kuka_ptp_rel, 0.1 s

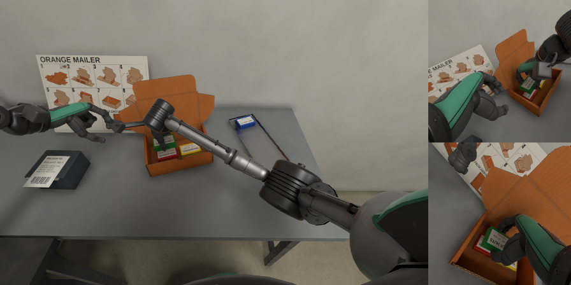R joints 44 4 -49 78 7 -77 46, 565 29 938, 1 0 -100, 100 3 1, 44, tips 15 16 124, 23 75 125, 6 76 125, -10 43 56, -22 42 51. L joints 41 53 -39 97 82 -50 1, 544 174 1040, 2 -39 -92, -87 45 -21, 32, tips 15 -23 125, 24 -70 125, 6 -71 125, -10 -40 66, -22 -39 59. Torso joints 358. Base. Head -16 46. Camera 91 -21 1415, 65 -19 -73, -27 -96 1

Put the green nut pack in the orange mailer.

R: PTP_REL {A1 -0.48, A2 -0.20, A3 -0.30, A4 -0.94, A5 -0.50, A6 1.14, A7 0.33}
R: GRIP(29.2)
L: PTP_REL {A1 -0.04, A2 0.04, A3 0.03, A4 0.01, A5 0.06, A6 0.02, A7 -0.05}
L: GRIP(31.6)
